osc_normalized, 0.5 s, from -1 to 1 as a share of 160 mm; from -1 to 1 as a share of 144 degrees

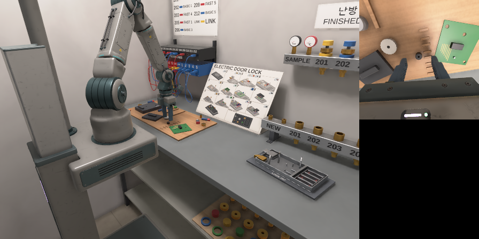R 420 150 51, 0 0 -100, -11 -99 0, 51. Base. Camera -220 -750 511, 57 72 -40, 77 -64 -5

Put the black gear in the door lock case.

[0.008, 0.006, -0.154, 0.000, 0.000, 0.000, 0.47, 0.000, 0.000, 0.000]
